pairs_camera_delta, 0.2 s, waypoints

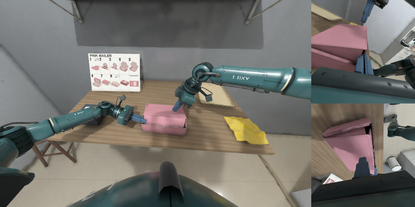R 96 26 509, -35 67 65, -12 66 -74, 0. L -59 87 540, 95 30 4, -11 49 -86, 2. Base. Head 6 41. Camera 516, 0 -75 -66

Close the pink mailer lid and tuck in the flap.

R: position x=-30 y=+17 z=+4 rotation rx=-0.5 ry=+2.6 rz=-3.7 | L: position x=+0 y=+0 z=+0 rotation rx=+0.0 ry=+0.3 rz=-0.4 grip=+15 | base forward=+0 left=+0 turn_left=+0.0
